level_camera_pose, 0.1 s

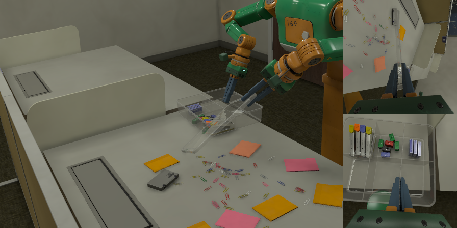R 150 625 1527, -40 90 -18, -41 0 91, 2. L 168 458 1101, -59 67 46, -61 -74 28, 9. Camera 668, -4 40 92, 100 10 0
R537656632460590482459500591002 L542615525441567546439426528009

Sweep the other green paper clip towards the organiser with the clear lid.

R537657632461590482459501591004 L544615523442568545438427530006
